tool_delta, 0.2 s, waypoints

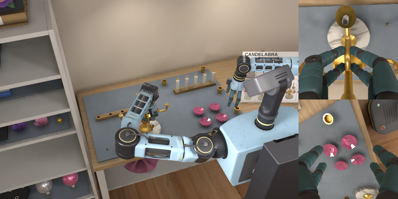R 410 1107 1197, -10 100 1, -12 0 -99, 88, tips 19 -52 131, 19 52 132, -19 51 131, -19 -52 132. L -39 1102 1070, -7 96 25, -96 0 -27, 5, tips 18 9 130, 19 -12 130, -19 -11 131, -19 10 130. Base. Camera 1285, -2 68 73, 100 3 0

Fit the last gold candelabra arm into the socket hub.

R500500500500500500501t500500500i500501500m500500500r500500500 L502501505500500500495t500486493i501523488m501523488r501478488 B500500500
